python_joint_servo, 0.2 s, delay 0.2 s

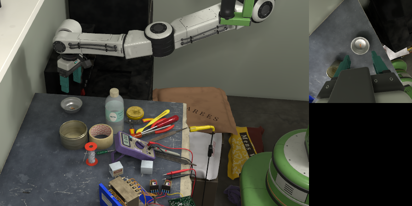R joints -36 80 87 43 -80 -82 16, 978 113 883, 4 1 -100, -41 -91 -2, 66. Torso joints 408. Camera 600 1589 1996, 3 -78 -62, -100 -7 4
arm.servo_j([-0.621, 1.394, 1.521, 0.748, -1.403, -1.439, 0.286])
arm.gripper.move(0.066)
torso.move(0.408)

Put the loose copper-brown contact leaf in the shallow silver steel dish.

arm.servo_j([-0.624, 1.398, 1.518, 0.754, -1.404, -1.447, 0.284])
